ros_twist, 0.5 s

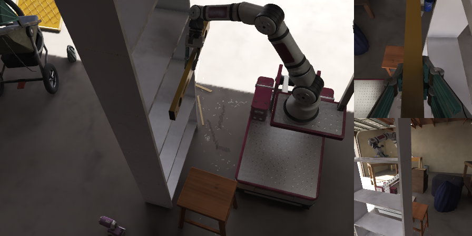R 271 -552 1169, 65 -1 -76, 0 -100 1, 24. Camera 1365 -167 2494, -50 -23 -84, -29 95 -8

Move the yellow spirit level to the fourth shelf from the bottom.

twist: {linear: {x: -0.008, y: 0.000, z: 0.106}, angular: {x: 0.00, y: 0.00, z: 0.00}}
gripper: {position: 0.000}
